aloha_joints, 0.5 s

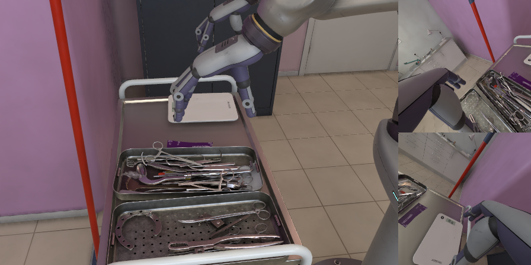R joints -11 22 99 -47 31 39, 596 -242 1015, 0 0 -100, 100 0 0, 106, tips 16 -12 136, 28 115 137, 6 116 138, -18 116 134. L joints -20 22 92 -43 43 40, 586 187 1075, 0 0 -100, -100 0 0, 106, tips 17 12 136, 28 -115 137, 6 -116 138, -18 -116 134. Camera 559 729 1416, 9 -80 -59, -99 -11 0
[-0.350, 0.380, 1.608, -0.752, 0.745, 0.692, 1.00, 0.017, 0.012, 0.136, 0.028, -0.115, 0.137, 0.006, -0.116, 0.138, -0.018, -0.116, 0.134, -0.186, 0.391, 1.731, -0.820, 0.548, 0.681, 1.00, 0.016, -0.012, 0.136, 0.028, 0.115, 0.137, 0.006, 0.116, 0.138, -0.018, 0.116, 0.134]

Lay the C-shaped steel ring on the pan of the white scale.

[-0.350, 0.380, 1.608, -0.752, 0.745, 0.692, 0.76, 0.017, 0.012, 0.136, 0.028, -0.115, 0.137, 0.005, -0.046, 0.114, -0.011, -0.045, 0.113, -0.186, 0.391, 1.731, -0.820, 0.548, 0.681, 1.00, 0.016, -0.012, 0.136, 0.028, 0.115, 0.137, 0.006, 0.116, 0.138, -0.018, 0.116, 0.134]
